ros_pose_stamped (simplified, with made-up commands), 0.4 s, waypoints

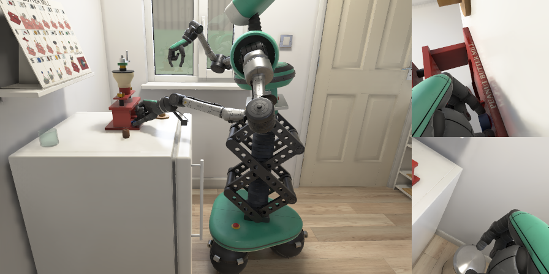R 459 -104 1071, -3 15 -99, 98 20 0, 17, tips 15 24 124, 15 70 125, 7 43 74, -10 41 66, -21 39 60. L 521 335 874, 77 41 -50, -48 88 -2, 11, tips 15 -29 125, 15 -65 126, 7 -44 74, -10 -40 66, -21 -39 59. Base. Camera 56 1368 1219, 15 -93 -35, -99 -16 2
right_pose: {position: {x: 0.4590, y: -0.1038, z: 1.0710}, orientation: {x: -0.630, y: -0.773, z: -0.049, w: 0.057}}
right_gripper: {position: 0.0172}
right_thumb: {thumb_x: 0.0152, thumb_y: 0.0243, thumb_z: 0.1244}
right_index: {index_x: 0.0151, index_y: 0.0696, index_z: 0.1253}
right_middle: {middle_x: 0.0067, middle_y: 0.0434, middle_z: 0.0743}
right_ring: {ring_x: -0.0098, ring_y: 0.0406, ring_z: 0.0663}
right_little: {little_x: -0.0210, little_y: 0.0390, little_z: 0.0595}
left_pose: {position: {x: 0.5208, y: 0.3351, z: 0.8741}, orientation: {x: -0.220, y: 0.837, z: 0.116, w: 0.488}}
left_gripper: {position: 0.0106}
left_thumb: {thumb_x: 0.0150, thumb_y: -0.0289, thumb_z: 0.1246}
left_index: {index_x: 0.0152, index_y: -0.0651, index_z: 0.1257}
left_middle: {middle_x: 0.0067, middle_y: -0.0439, middle_z: 0.0738}
left_ring: {ring_x: -0.0102, ring_y: -0.0400, ring_z: 0.0657}
left_little: {little_x: -0.0211, little_y: -0.0388, little_z: 0.0594}
base: {forward: 0.0000, left: 0.0000, turn_left: 0.000}

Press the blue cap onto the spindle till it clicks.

right_pose: {position: {x: 0.4592, y: -0.1037, z: 1.0710}, orientation: {x: -0.630, y: -0.773, z: -0.049, w: 0.057}}
right_gripper: {position: 0.0169}
right_thumb: {thumb_x: 0.0154, thumb_y: 0.0245, thumb_z: 0.1244}
right_index: {index_x: 0.0146, index_y: 0.0698, index_z: 0.1254}
right_middle: {middle_x: 0.0066, middle_y: 0.0435, middle_z: 0.0745}
right_ring: {ring_x: -0.0098, ring_y: 0.0407, ring_z: 0.0663}
right_little: {little_x: -0.0208, little_y: 0.0389, little_z: 0.0595}
left_pose: {position: {x: 0.5209, y: 0.3353, z: 0.8740}, orientation: {x: -0.220, y: 0.837, z: 0.116, w: 0.488}}
left_gripper: {position: 0.0000}
left_thumb: {thumb_x: 0.0160, thumb_y: -0.0338, thumb_z: 0.1236}
left_index: {index_x: 0.0162, index_y: -0.0604, index_z: 0.1247}
left_middle: {middle_x: 0.0067, middle_y: -0.0439, middle_z: 0.0709}
left_ring: {ring_x: -0.0102, ring_y: -0.0401, ring_z: 0.0627}
left_little: {little_x: -0.0202, little_y: -0.0388, little_z: 0.0564}
base: {forward: -0.0002, left: 0.0000, turn_left: 0.000}
